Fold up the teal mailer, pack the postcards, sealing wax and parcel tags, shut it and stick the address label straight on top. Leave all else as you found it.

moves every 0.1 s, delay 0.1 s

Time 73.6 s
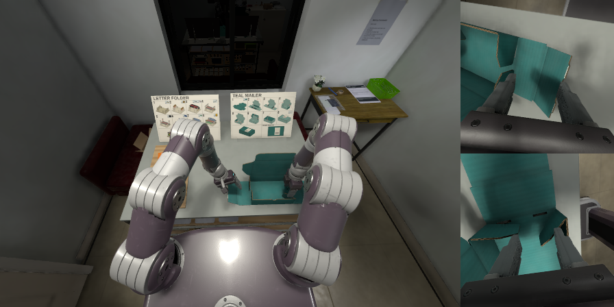C553 R578703345501599489502489401053e570580330 L504702344541591492409540492067e474583328

L454503500499501511500
L456506499499501511500
L469514499500501510500
L485520499500501508500
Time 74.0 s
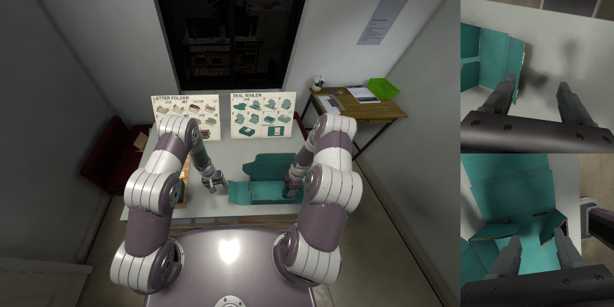C553 R578703345501599489502489401053e570581330 L486704345527596491404526494067e467582330

L496523499500501506500
L500521499500500505500
L501516499500500503500
L501511499500500502500
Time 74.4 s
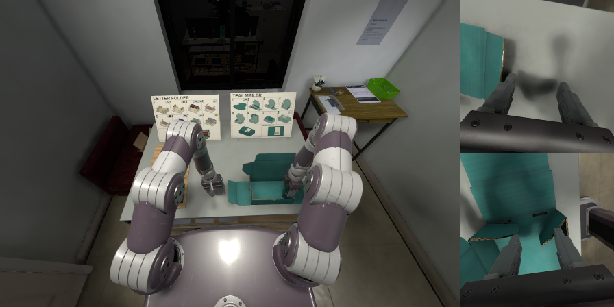C553 R578703345501599489502489401053e570580329 L484713344519598490402518494067e469589332

hold
L500501499
hold
hold
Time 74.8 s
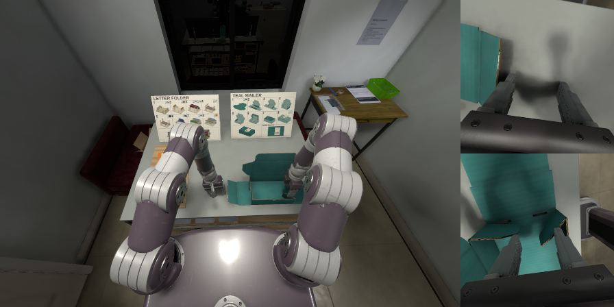C553 R578703345501599489502489401053e570580330 L484715344518598490402517494067e470591333

hold
hold
L501499500
hold
hold
L500499499
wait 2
L504499499
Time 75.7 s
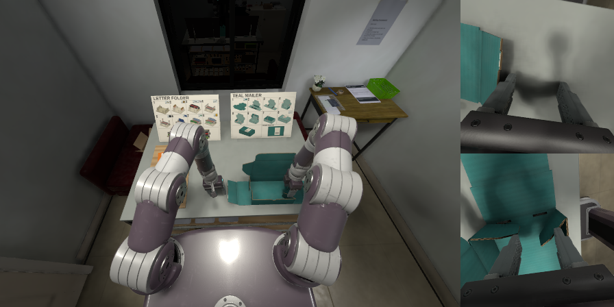C553 R578703345501599489502489401053e570580330 L485715344518598490402517494067e470591333

L508498499500500498500
L512496499500500493500
L516494500501499488500e493500500
L520491500501498485500
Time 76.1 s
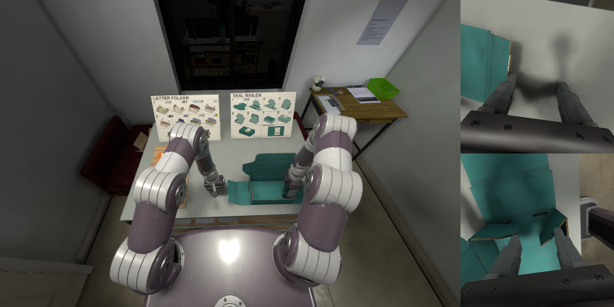C553 R578703345501599489502489401053e570581330 L488714344524597490403524494066e470591332

L522490500501498485500
L523489501501499488500
L522488501500499492500
L521487500
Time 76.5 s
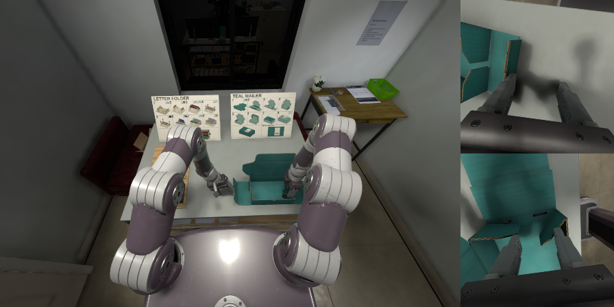C553 R578704345501599489502489401053e570581330 L498711345542591492409541493066e469591332

L519486500500500498500
R500506498 L518486500
L517487500
L514490500
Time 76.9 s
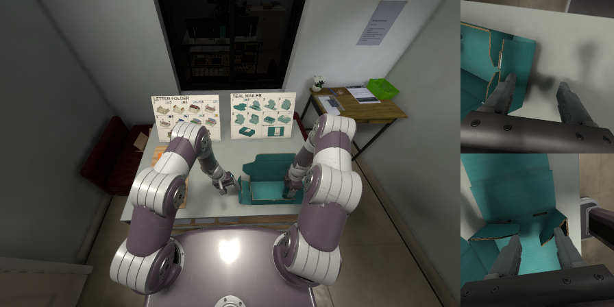C553 R578704345501599489502489401053e570581330 L506705345544589492410544493066e473588329

L510493500
hold
L502499499
hold
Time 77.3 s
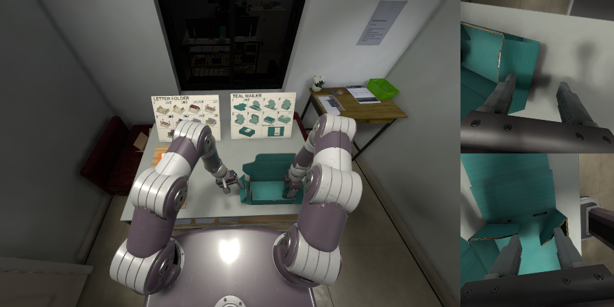C553 R578704345501599489502489401053e570581330 L509703345544589492410544492066e476585328

hold
L504499500
L509498501
L516496502
L522496502
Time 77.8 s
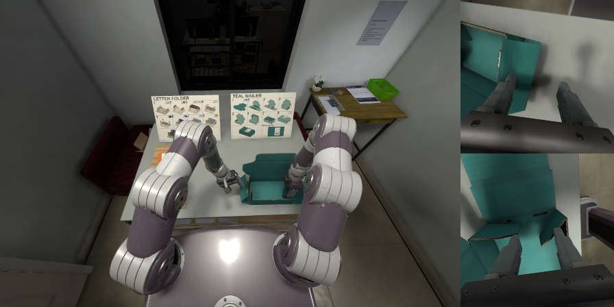C553 R578704345501599489502489401053e570581330 L511702345544589492410544492066e477585328

L524501502
L525505502500499499500
L525507501
L525505501500500499495
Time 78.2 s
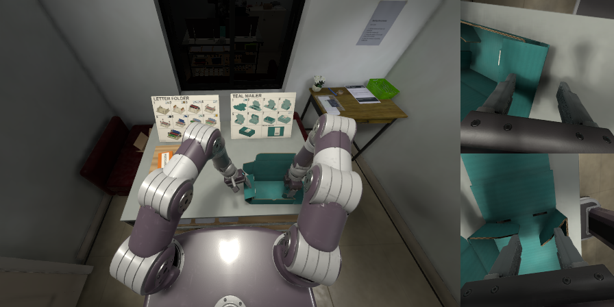C553 R578704345501599489502489401053e570581330 L520703346545589492411544492067e483587327

L523502500500500502500
L522498500500500505487
L517497499500501506500
L511498499500501505500
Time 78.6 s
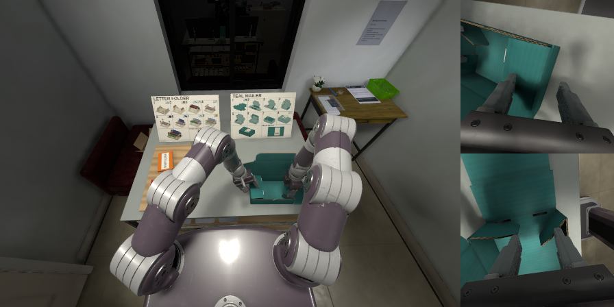C553 R578704345501599489502489401053e570581330 L530704346542590492409541492067e490589325

L505500499
hold
hold
hold
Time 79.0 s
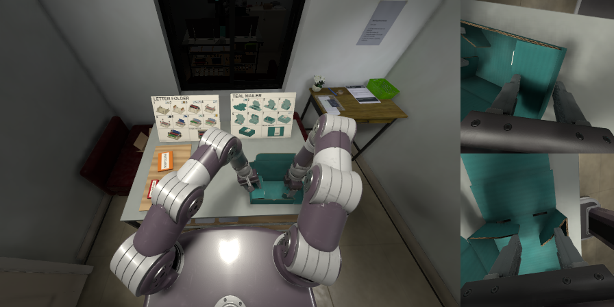C553 R578704345501599489502489401053e570581330 L533703347538592492408537493054e493589324

hold
hold
L500500499500500503500
L500502499500501506500
L500504498500501510500
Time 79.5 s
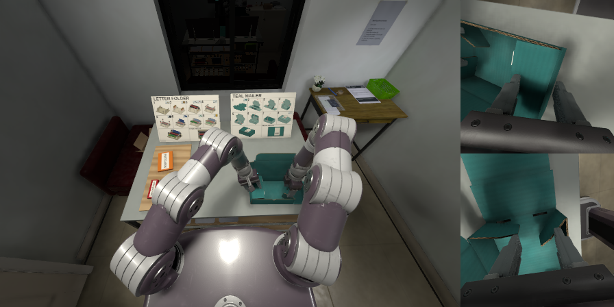C553 R578704345501599489502489401053e570581330 L533703347536593492407535493054e493589324

L500506498499501513495
L499506498499502515500
L497506498499502516494
L495506499500502516500
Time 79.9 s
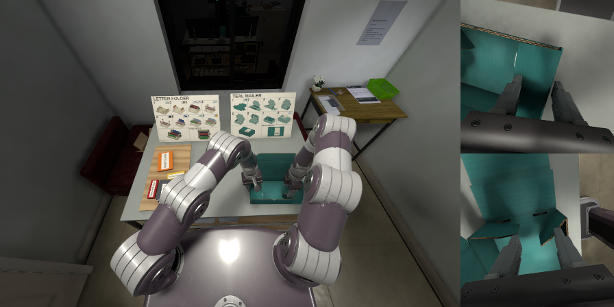C553 R578704345501599489502489401053e570581330 L532705346517598490402517495043e498591322

L493506499500501515491
L492504499500501512500
L493502499500501508500
L494502499
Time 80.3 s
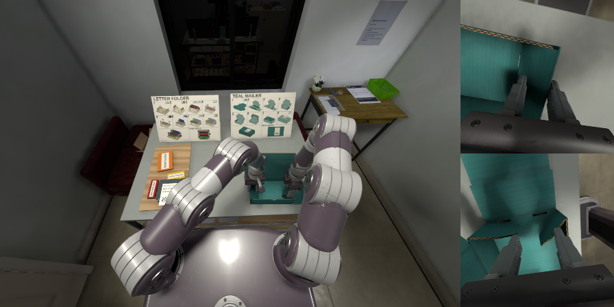C553 R577704345501599489501489401053e570581330 L530707346498599490400498497035e503595320

L495502499500500502500
L495502499500499501465
hold
L498501499
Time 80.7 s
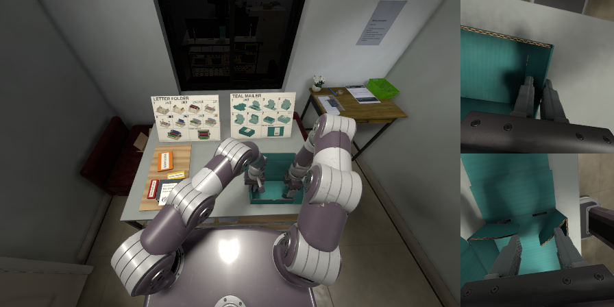C553 R577704345500599489501489401053e570581330 L529707347497599490400496498015e503595320

hold
hold
hold
hold
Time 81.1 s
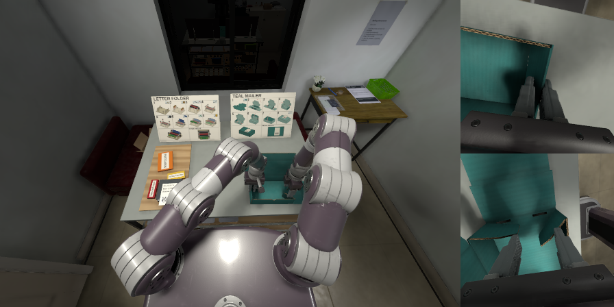C553 R577704345501599489502489401053e570581330 L529707347497599490400497499014e503595320

hold
hold
hold
hold
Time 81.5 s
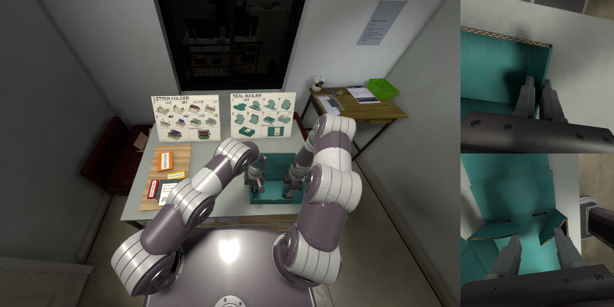C553 R578704345501599489502489401053e570581330 L529707347497599490400497499014e503595320

hold
hold
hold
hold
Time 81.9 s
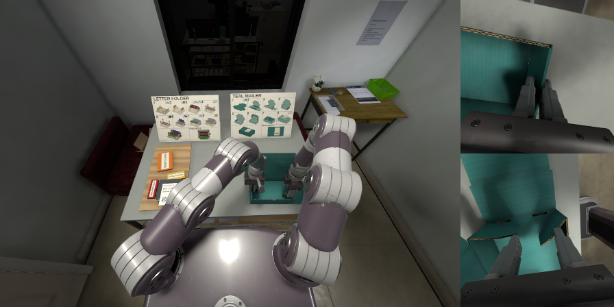C553 R578704345501599489502489401053e570581330 L529707347497599490400497499013e503595320

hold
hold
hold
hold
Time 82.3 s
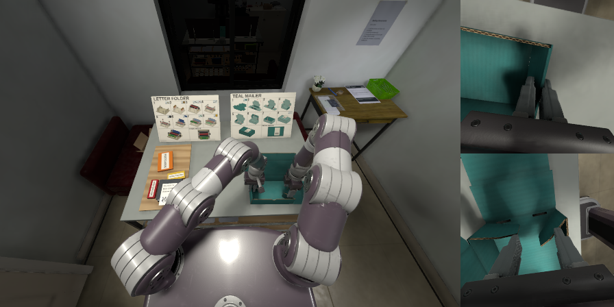C553 R578704345501599489502489401053e570581330 L529707347497599490400497499013e503595320

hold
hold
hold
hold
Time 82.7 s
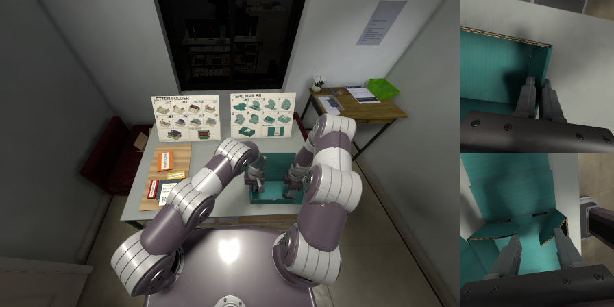C553 R578704345501599489502489401053e570581330 L529707347497599490400497499013e503595320

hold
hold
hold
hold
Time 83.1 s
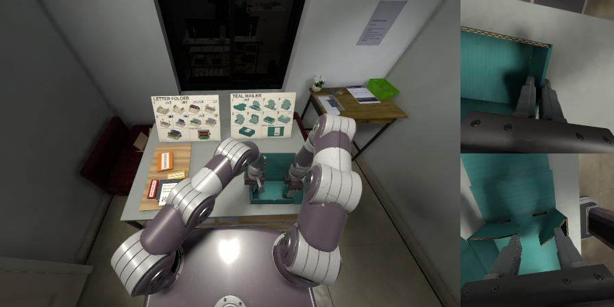C553 R578704345501599489502489401053e570581330 L529707347497599490400496499012e503595320

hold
L499501499500498501500
hold
hold
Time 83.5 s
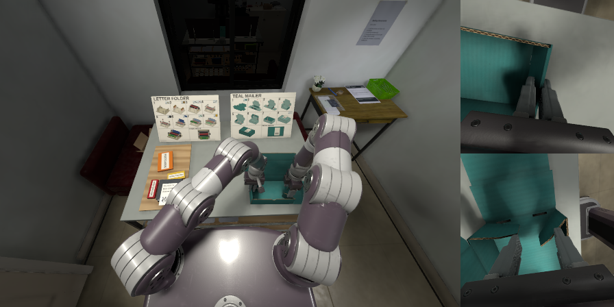C553 R578704345501599489502489401053e570581330 L529707346496599490400496499012e503595320

hold
hold
hold
hold
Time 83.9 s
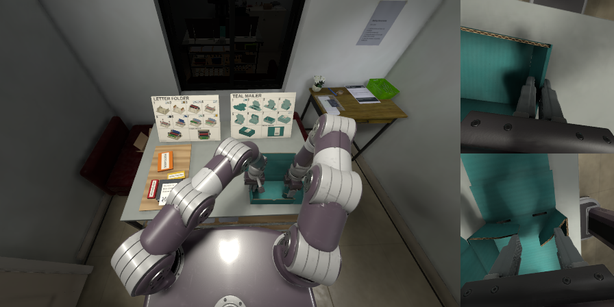C553 R578704345501599489502489401053e570581330 L529707346496599490400496499012e503595320

hold
hold
hold
hold
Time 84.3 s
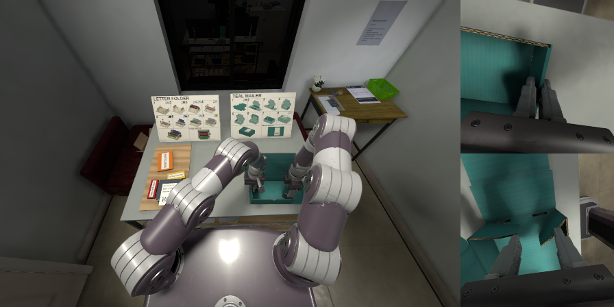C553 R578704345501599489502489401053e570581330 L529707346496599490400496499011e503595320

L501501499500498501507
L503502499500498501520
L505505499500499503500
L504508499500500504514
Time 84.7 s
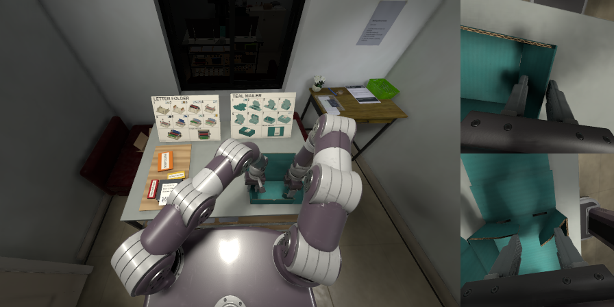C553 R578704345501599489502489401053e570581330 L530708346495599490400495498031e504596320

L502511499500500506500
L499514499499500508500
L497511499499500507500
L497507499500500505500
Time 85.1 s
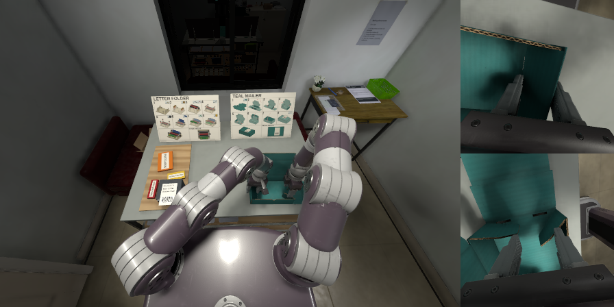C553 R577704345501599489502489401053e570581330 L530713346486598489401485498046e507603319

hold
L500501499
hold
L499500500
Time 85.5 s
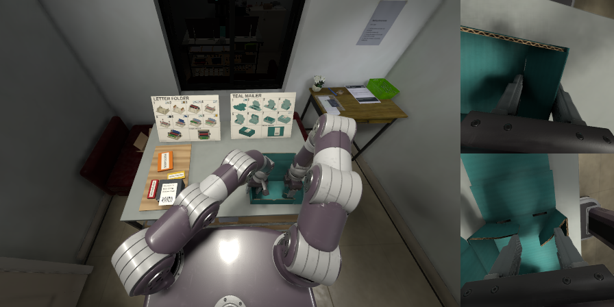C553 R577704345501599489502489401053e570581330 L530714346483598489402482498046e507607318

hold
hold
hold
L498500499500500500497
L497501499500500501500
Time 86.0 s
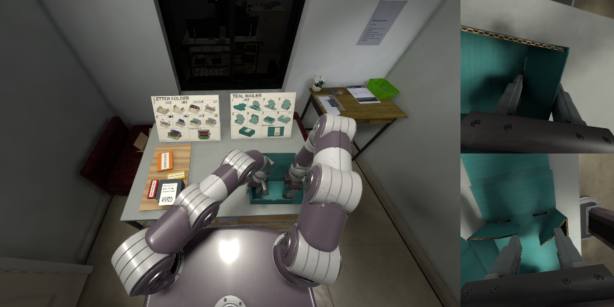C553 R577704345501599489502489401053e570581330 L530714346483598489402483498046e507607318

L495501499500500501492
L493501499500501501482
L493500500
L495500500500500502500
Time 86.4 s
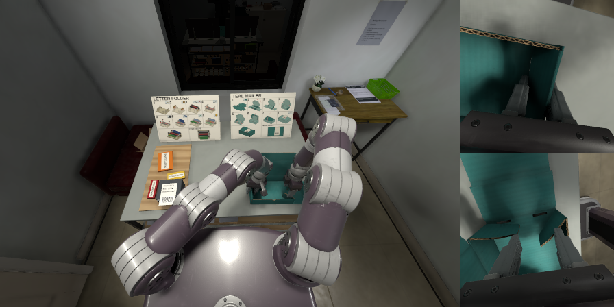C553 R577704345501599489502489401053e570581330 L528715346483598489402483499029e507607319

L496500500500499502490
L496500500500499502490
L497500499500500502490
L498500499500500502490
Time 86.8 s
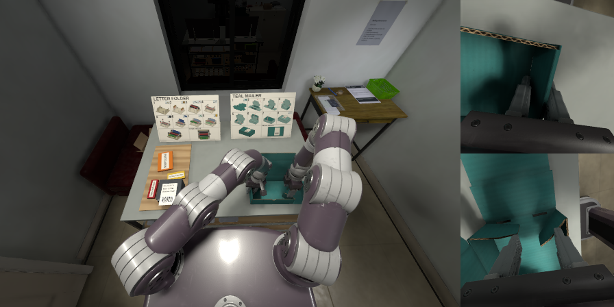C553 R577704345501599489502489401053e570581330 L528715346483598489402483499023e507606319

L498500499500499502490
L499499499500499503490
L499500499500500503490
L499500499
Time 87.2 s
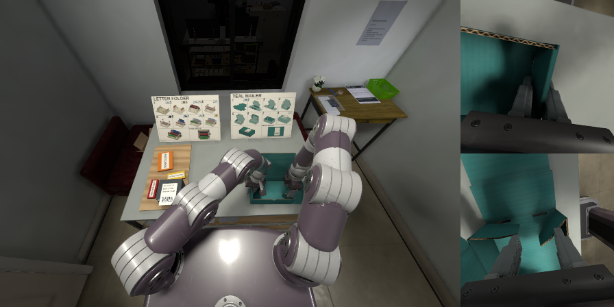C553 R578704345501599489502489401053e570581330 L528715346484598489401483499019e506606319

hold
hold
hold
hold
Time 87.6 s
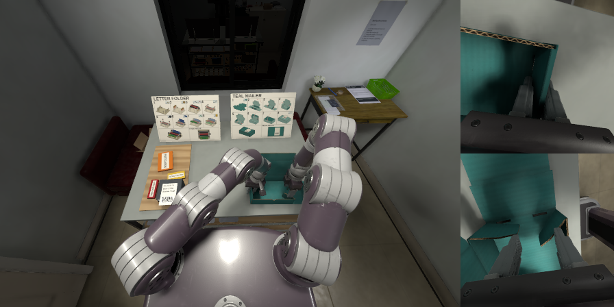C553 R578704345501599489502489401053e570581330 L528715346484598489401484499018e506606319

hold
hold
hold
L500500499500499503510
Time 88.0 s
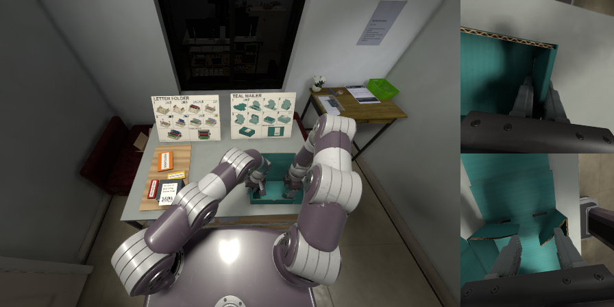C553 R578704345501599489502489401053e570581330 L528715346484598489401484499018e506606319

L500500499500499503506
hold
hold
L499498499
